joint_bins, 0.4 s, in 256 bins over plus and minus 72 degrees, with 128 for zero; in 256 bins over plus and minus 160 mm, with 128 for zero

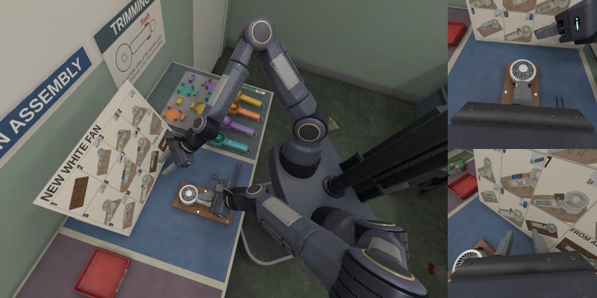R joints 41 44 47 111 60 -29 76, 582 -220 80, 70 12 -71, 17 -98 0, 40. L joints -16 50 21 118 45 -34 116, 473 -81 67, 61 -39 -69, -53 -85 0, 0. Torso joints 477. Base. Camera 537 107 773, -23 -44 -87, -96 27 12

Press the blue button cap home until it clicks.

128 128 128 128 128 128 128 93 124 114 127 133 141 133 121 93 129 128 128 128
